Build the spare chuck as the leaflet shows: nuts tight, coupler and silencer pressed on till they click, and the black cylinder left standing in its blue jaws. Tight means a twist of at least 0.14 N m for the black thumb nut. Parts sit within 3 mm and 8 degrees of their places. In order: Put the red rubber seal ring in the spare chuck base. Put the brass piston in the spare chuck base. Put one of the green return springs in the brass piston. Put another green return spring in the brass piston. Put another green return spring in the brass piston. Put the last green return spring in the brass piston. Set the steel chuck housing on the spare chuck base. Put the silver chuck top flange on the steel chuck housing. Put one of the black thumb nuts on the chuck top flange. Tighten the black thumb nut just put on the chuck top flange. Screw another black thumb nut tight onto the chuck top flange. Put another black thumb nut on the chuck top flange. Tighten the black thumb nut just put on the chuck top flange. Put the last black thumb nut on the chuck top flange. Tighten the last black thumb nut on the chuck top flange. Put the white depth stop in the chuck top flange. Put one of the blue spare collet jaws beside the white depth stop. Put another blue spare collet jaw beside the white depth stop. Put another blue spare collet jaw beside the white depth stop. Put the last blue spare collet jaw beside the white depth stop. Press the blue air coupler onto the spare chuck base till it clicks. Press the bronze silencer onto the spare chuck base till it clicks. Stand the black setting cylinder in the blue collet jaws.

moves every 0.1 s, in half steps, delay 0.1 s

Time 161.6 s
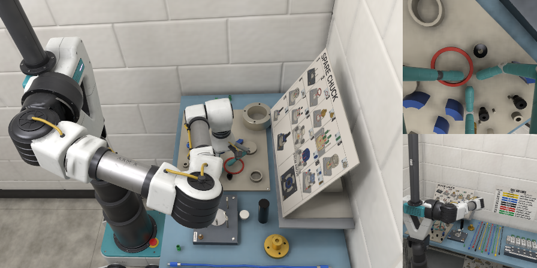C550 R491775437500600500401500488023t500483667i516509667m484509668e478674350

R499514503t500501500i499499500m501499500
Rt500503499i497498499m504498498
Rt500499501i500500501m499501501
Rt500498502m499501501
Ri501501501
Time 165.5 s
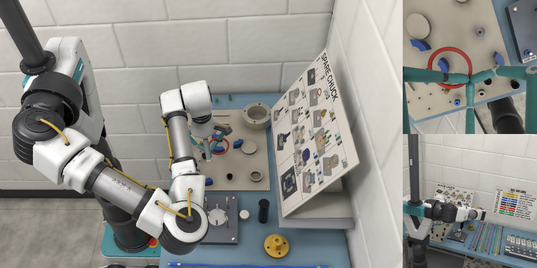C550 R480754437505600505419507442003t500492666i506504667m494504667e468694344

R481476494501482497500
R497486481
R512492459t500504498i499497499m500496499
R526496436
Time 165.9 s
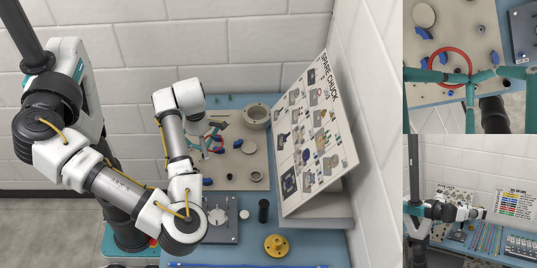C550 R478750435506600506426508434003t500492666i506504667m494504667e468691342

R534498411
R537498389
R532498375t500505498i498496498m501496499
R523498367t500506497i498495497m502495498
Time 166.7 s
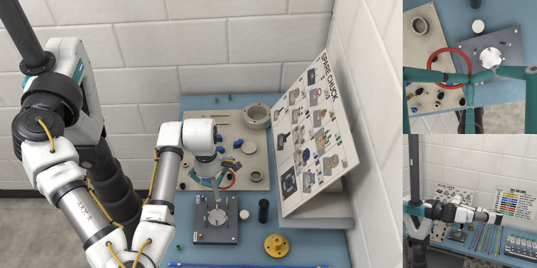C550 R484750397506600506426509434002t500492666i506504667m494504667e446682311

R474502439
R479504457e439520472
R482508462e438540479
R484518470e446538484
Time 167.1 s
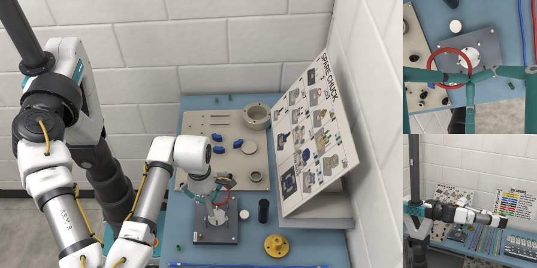C550 R481750387506600506426508434002t500491666i506504667m494504667e433679303

R488520477e461516487
hold
hold
hold
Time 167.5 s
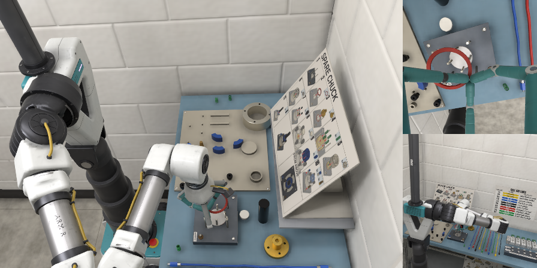C550 R478753382505600506426508434002t500491666i506504667m494504667e427684301

R498498501
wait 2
R498500501496502500500
R500506500491504500500
R500516500
R500528500
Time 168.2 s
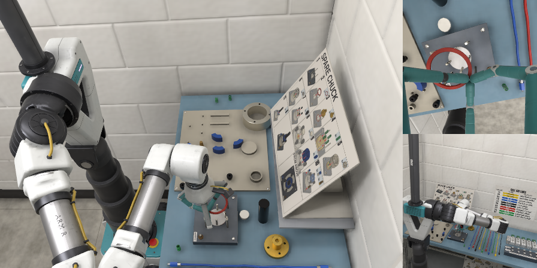C550 R478754382505600505425507434002t500491666i506504667m494504667e427685301

R498536501497500499500
R496538502
R499532503
R496528502
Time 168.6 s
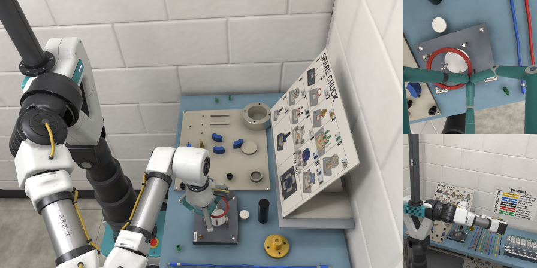C550 R479759381505600501425505435002t500491666i506504667m494504667e428688302

R498524501
R498524501
R499522503
R497524504
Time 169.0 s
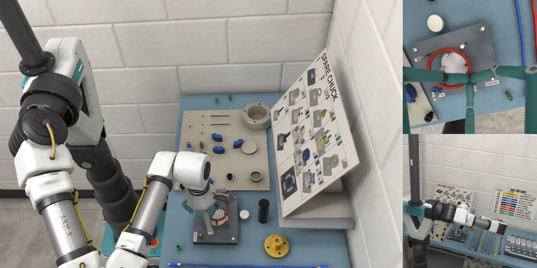C550 R479764381506600501425505435002t500491666i506504667m494504667e427690303

R497522504
R498522501
R499522503
R499522503
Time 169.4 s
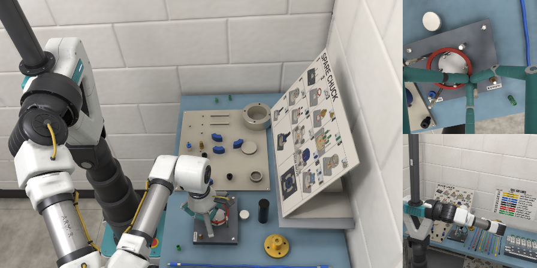C550 R479768381505600501425505435002t500491666i506504667m494504667e427691303

R496520502
R496514502
R498510501
R498506501
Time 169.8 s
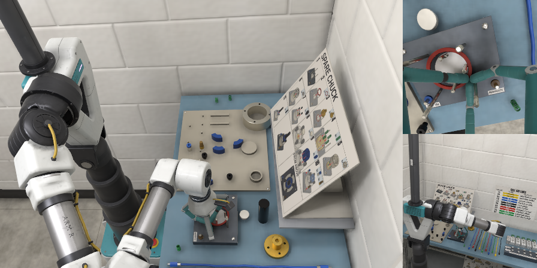C550 R479772381505600501425505434002t500491666i506504667m494504667e426693304

R498506501
hold
hold
hold
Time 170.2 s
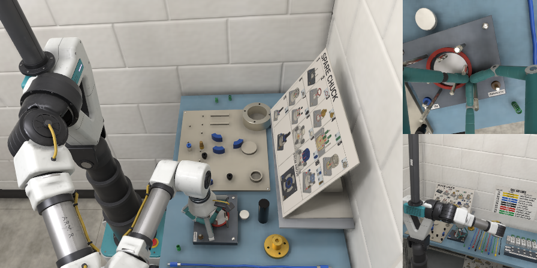C550 R479773381506600502425506435002t500491666i506503667m494504667e426693304

R496500500498502501500
R494500501498504501500
hold
hold
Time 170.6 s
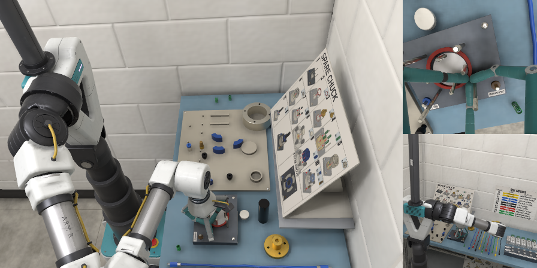C550 R478773381506600502424506435002t500491666i506503667m494503667e425693304

R496500502
R496502502
Rt500506497i497495496m502495498
R496502502
hold
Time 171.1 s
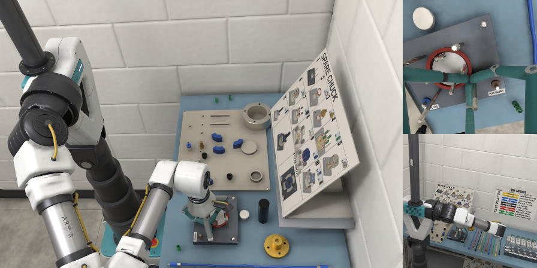C550 R478774381506600501423506436002t500491666i506503667m494503667e425693304

R496502502
hold
hold
R499498503500500500500
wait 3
Rt500504498i498497498m501497498
R496500502t500501500i500499500m500499500
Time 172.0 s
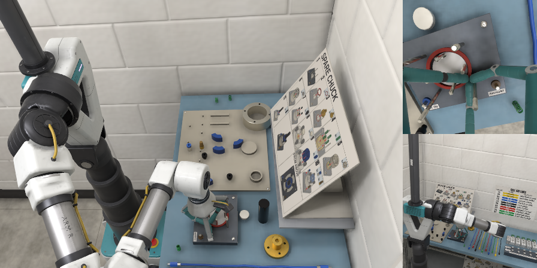C550 R478774381506600502423506436002t500491666i506503667m494503667e425693303

R496502502498500501500t500499500i501500500m499500500
Rt500498500i502501500m498501500
Rt500497500i502502500
Rt500497500i502502500m498502500
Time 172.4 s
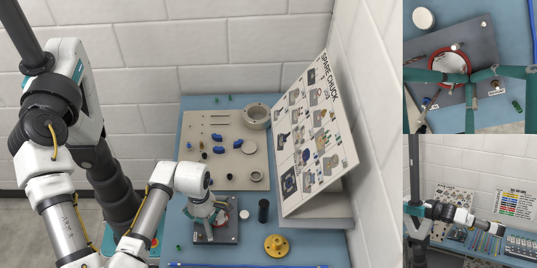C550 R478774381506600501423506436004t500490666i507503667m493504667e425693304

Rt500497501i502502500
Rt500496502m499501500
R499498503
Rt500496502
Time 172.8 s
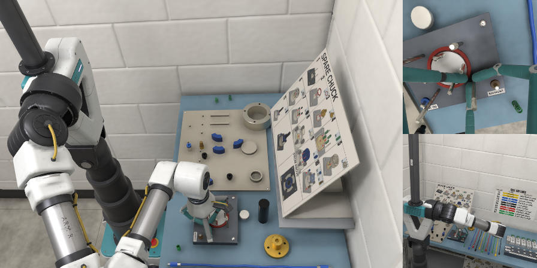C550 R478774381506600501423505436009t500489665i510506667m491505667e425693303

R499492503t500496502i500499500
R500480504t500496502
R499460507t500496502
R499434510t500501500i501501500m498501500
R498412513t500503500
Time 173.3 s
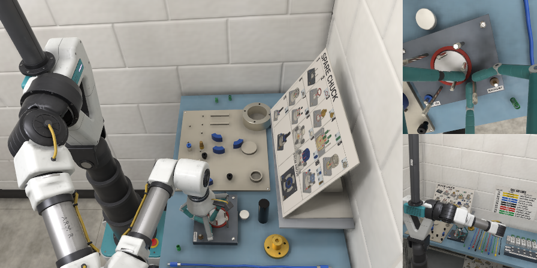C550 R478770381506600501424505436012t500485667i510505667m491505667e426693303

R503398519
R511400528
R527418542
R542444552
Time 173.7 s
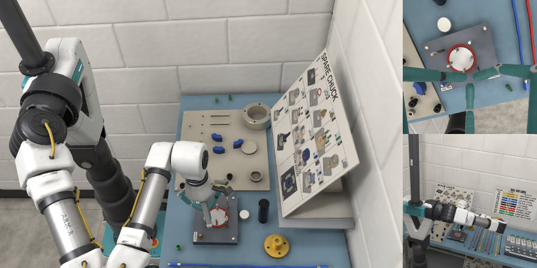C550 R479754384506600501423506436012t500488667i511506667m489506667e430688304

R551470564
R541484571i500501500
R512494576
R482496576
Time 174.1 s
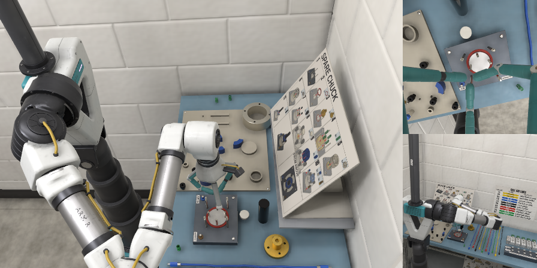C550 R487749395505600501423505436012t500488667i511506667m489506667e442689312

R459498575t500499500
R452498571
R463500561e529506528
R478498544e525492521
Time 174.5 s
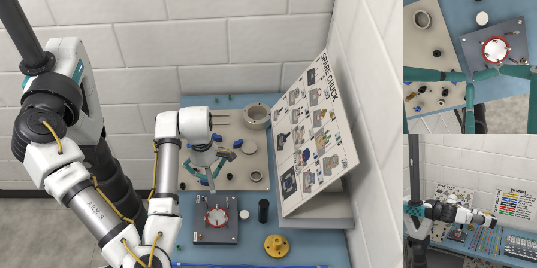C550 R481749407506600501423505436013t500487667i511507667m489506667e450694320

R491498525e515484506
hold
hold
hold
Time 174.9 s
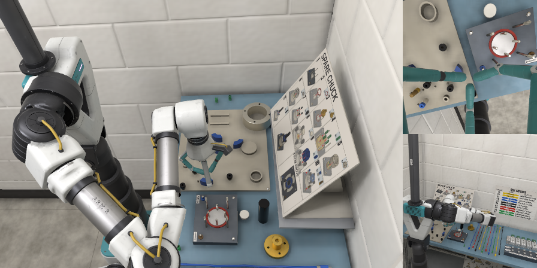C550 R480749411506600501424505436013t500487667i511507667m489506667e454693323

Rt500500501m499500501
Rt500493508i506503508m494503508
Rt500471524i524514524m476514524
Rt500442531i550529531m450529531
Rt500435520i554531521m446531521
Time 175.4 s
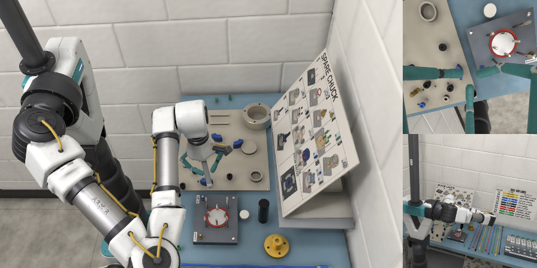C550 R480749411506600501423505436037t500474680i521512680m479512680e454692323

Rt500459506i542524506m458524506
Rt500479499i522512499m478513499
Rt500492499
Rm498501499
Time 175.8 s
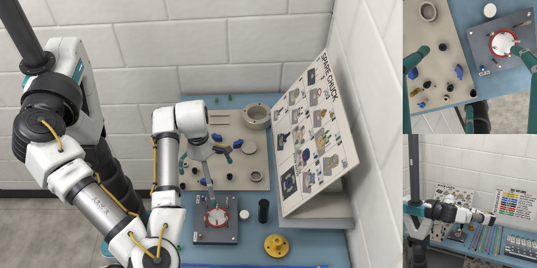C550 R480749411506600501423505436174t500408700i581547700m418547700e454692323

Rt500501500i499499500m502499500
R496494502t500507500i493496500m506496500
R496488502t500511500i490494500m510494500
R498480501t500511499i491495499m509495499
R500474500t500510499i491495499m509495499
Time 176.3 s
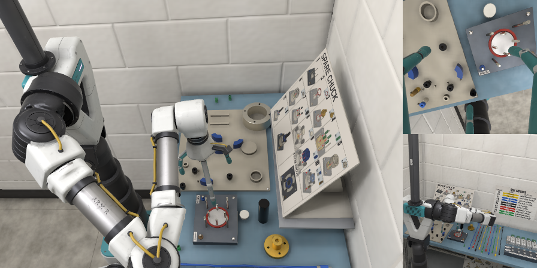C550 R479749411506600501423505436163t500412700i576544700m424544700e454692323

R502468499t500511500i490495500m510495500
R502462499500502500500t500513500i489494500m511494500e507468492
R503454496500504500500t500513500i489494500m511494500e509446484
R508446493500508500500t500512500i490494500m510494500e509442484
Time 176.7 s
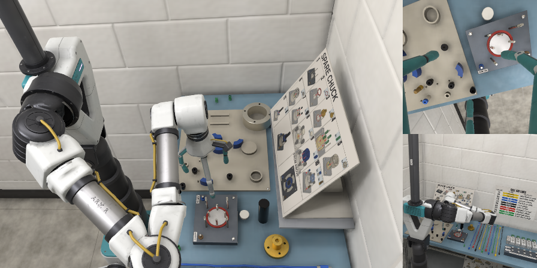C550 R480743410506600501423505436128t500430699i561535699m439535699e455689323

R510444490501512502500t500512500i489494500m510494500e505448484
R514442488501514502500t500512500i489494500m511494500
R518446483501514502500t500512500i490494500m510494500e497454481
R521450480501514502500t500512500i490494500m510494500e493446479
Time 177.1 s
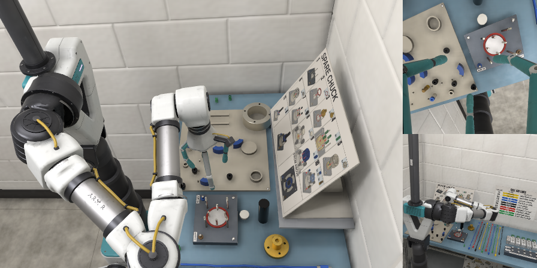C550 R482734408505600501419505442096t500447699i547527699m453528699e457680321

R525458475501516502500t500512500i490494500m510494500e488444474
R531462469501518502500t500512500i490494500m510494500e485458476
R537470464501520502500t500512500i490494500m510494500
R542474459500522500500t500505500i490494500m510494500
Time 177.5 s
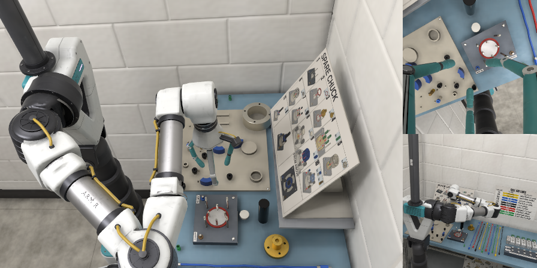C550 R487727404505600501414505450065t500463699i534520699m466520699e456672318

R544484455498522501500t500505500i496498500m504497500
R546486455500524500500t500501500m501500500
R547492456501524502500t500506499i495497499m505497499
R547494456501524502500t500501500i499499500m501499500
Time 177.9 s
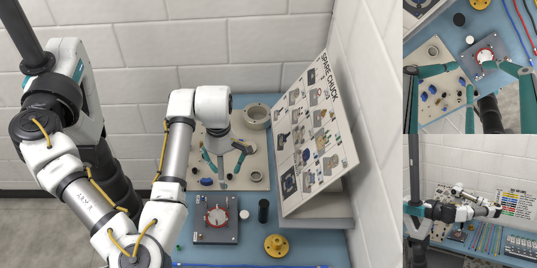C550 R495724396504600501408504461051t500469699i528516699m472516699e454670315

R546498455499526503500t500502500i497498500m503498500
R546498455498526501500t500499501i501500501m499500501
R546498455500526500500t500499500
R546498455500526500500t500499500
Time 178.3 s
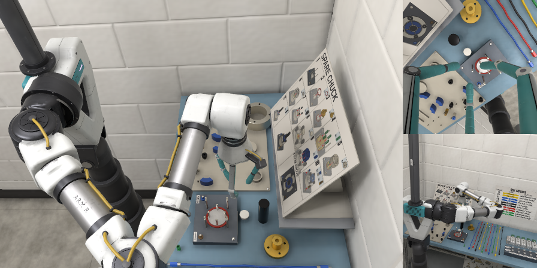C550 R503724388502600501403502476046t500471700i526514700m474514700e451669313

R546498455500526500500
R547498456500526500500
R547502456500526500500
R547506456500524500500
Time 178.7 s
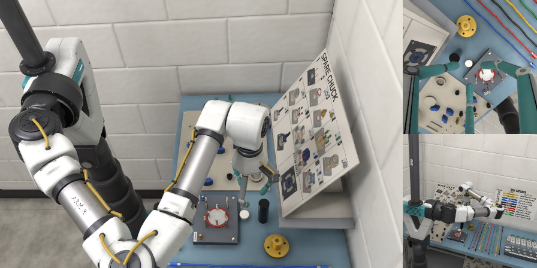C550 R511724380502600501400502491047t500470699i526515700m474515700e450669312

R545512457498524501500
R543518458498524501500
R539528463498524501500
R534534466500522500500
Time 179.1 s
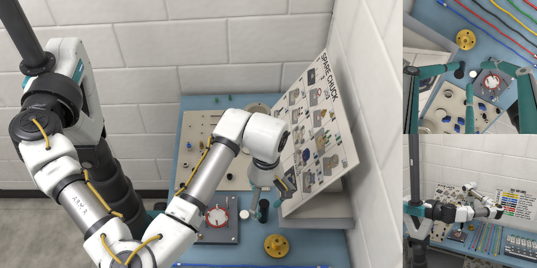C550 R519727372501600501400501505047t500470699i526515700m474515700e450670312

R528542471500520500500
R523548476500518500500
R520554482500518500500e499516503
R515558485498518501500
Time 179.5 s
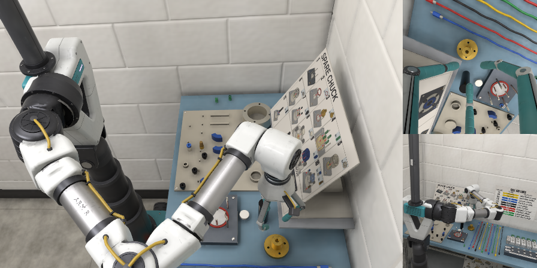C550 R524735367500600501401500517047t500470699i526515700m474515700e450672312

R514556488499516498500
R510554490499514498500
R508550493500512500500
R506542494500510500500
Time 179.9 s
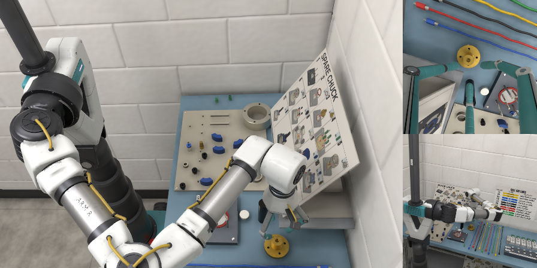C550 R526745364500600500403500526047t500470699i526515700m474515700e450675313

R504536498
R500530500
R500522500
R498516501
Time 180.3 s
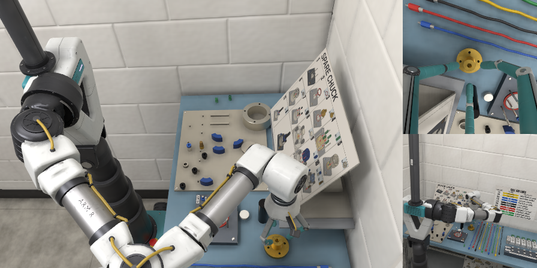C550 R527751363500600501404500529047t500470699i526515700m474515700e450678314

hold
hold
hold
R499498503
hold
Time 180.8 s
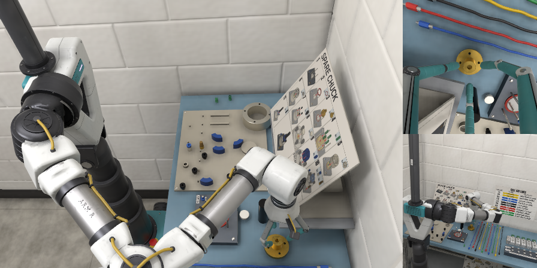C550 R527753363500600501404500529047t500470699i526515700m474515700e450679314

R499502503
R499510503
R499522503
R499536503
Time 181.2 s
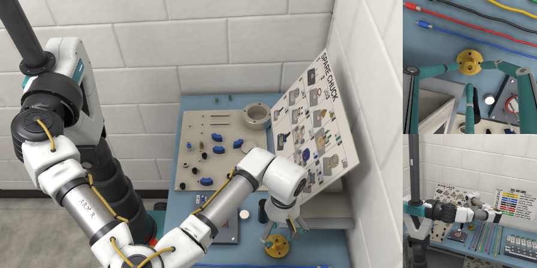C550 R527754363500600501404500529047t500470699i526515700m474515700e450680314

R499544503497500499500
R499540503
R498530501
R498514501
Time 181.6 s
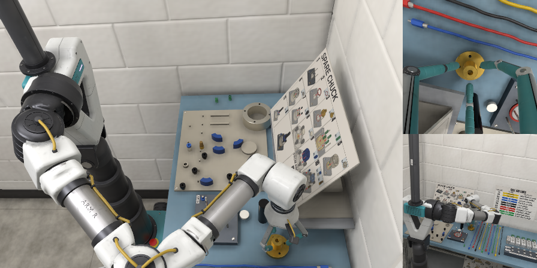C550 R528761363500600500404500529047t500470699i526515700m474515700e450683315

hold
hold
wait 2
Rt500502500i498499500m503499500
Rt500505500i495497500m505497500
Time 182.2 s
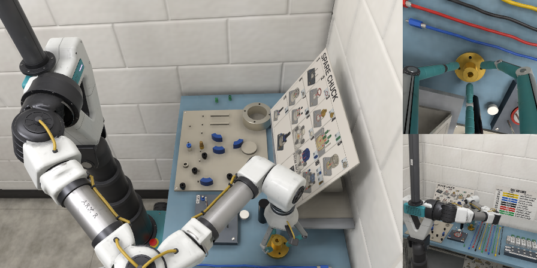C550 R528763363500600499404500529047t500470699i526515700m474515700e450683315

Rt500505500i495497500m505497500
Rt500505500i495497500m505497500
Rt500505500i495497500m505497500
Rt500505500i495497500m505497500
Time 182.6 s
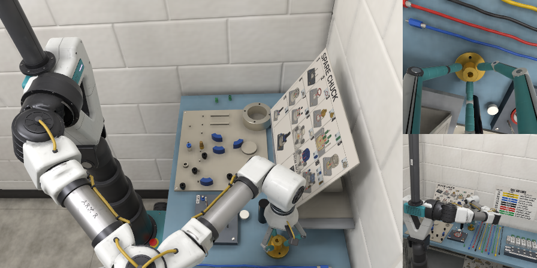C550 R528763363500600499404500529033t500477699i520511700m480511700e450683315

Rt500505500i495497500m505497500
Rt500505500i499500499m501500499
Rt500504499i493497498m507497498
Rt500515494i477487491m523487491
Rt500526489i464479482m537479482
Rt500531486i458476477m543476477
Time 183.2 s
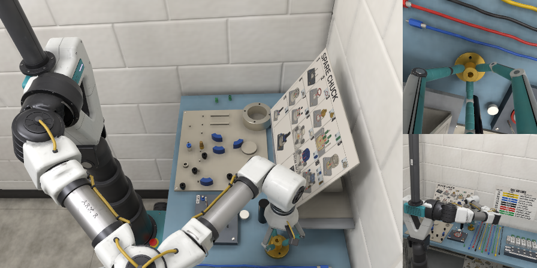C550 R528763363500600499404500529024t500482699i516509700m483509700e450683315

Ri459477478
R495486503
R489474506t500529488
R483462507500502500500m543477477
R477454508499504498500
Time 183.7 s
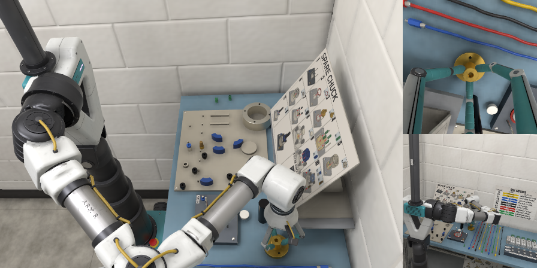C550 R527762363500600499404500529023t500484698i516509699m483509700e450683315

R469436510500506500500
R464420513500508500500e487470480
R460400522500510500500e489460479
R452390529500512500500e489458481
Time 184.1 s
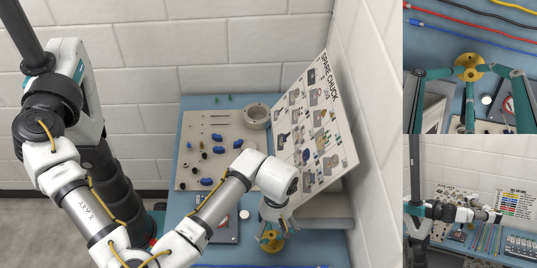C550 R523754365500600500405500532023t500484698i516509699m483509700e448680312

R446398539500514500500e491464484
R438418545500514500500e491474487
R424454553501516502500e486490487
R411482558501518502500e481500485
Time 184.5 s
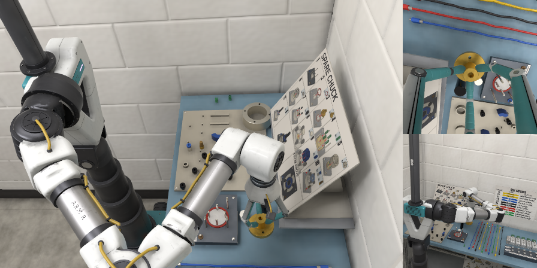C550 R515738370501600500408501539023t500484698i516509699m484509700e446674309

R398500560501520502500t500528489i458477477m543477477e479506486
R390508562498518501500e479510486
R397508558500514500500e485510492
R410510551501512502500e487510493
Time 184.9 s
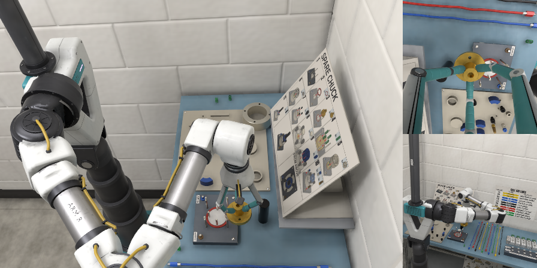C550 R499737379501600500413501549023t500484698i516509699m484510700e443674308

R434518538501510502500e487514493
R454528528e488518495
R475536516e489518497
R487536509e489516497
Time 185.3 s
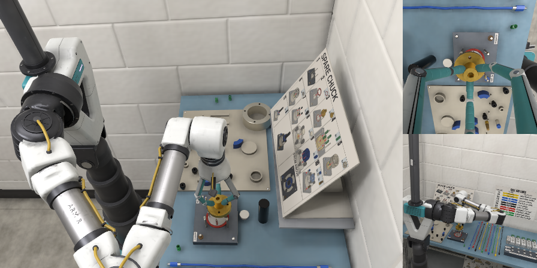C550 R486741387500600500416501554023t500484698i516509699m484510700e442677307

R496524505
R496510502
Ri458478478
hold
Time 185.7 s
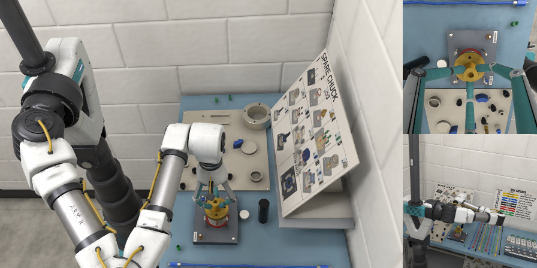C550 R485746387500600500416500554023t500484698i516509699m484510700e442680308

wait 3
R497494504
Rt500527489i457478477m544478476
hold
R497492504
hold
hold
R499494503501502502500
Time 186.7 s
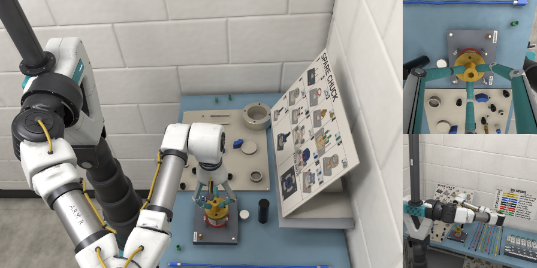C550 R485746387500600500416500554023t500484698i516509699m484510700e442680308

R501496502503504505500
R501500502504504507500
R500504500
R498506501
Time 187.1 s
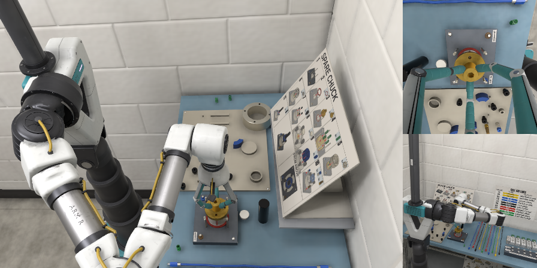C550 R485747387497600501417497556023t500484698i516509699m484510700e442680308

R496508502
R496508502
R499508503
R499508503
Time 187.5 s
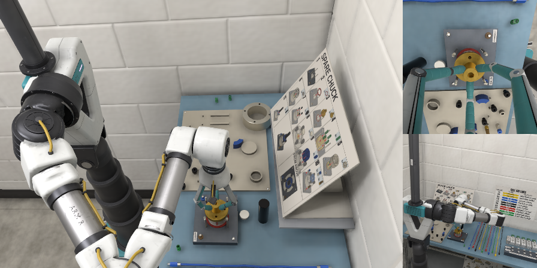C550 R485749387496600502417496556023t500484698i516509699m484510700e441681308

R497508504
R497508504
R499508503
R499508503
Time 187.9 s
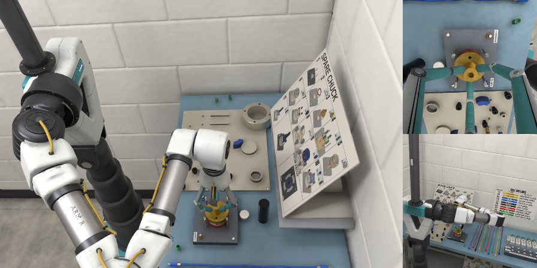C550 R485751387496600502417496556023t500484698i516509699m484510700e441682308

R497508504t500526490i457479477
R497508504
R497508504
R499508503500500500500
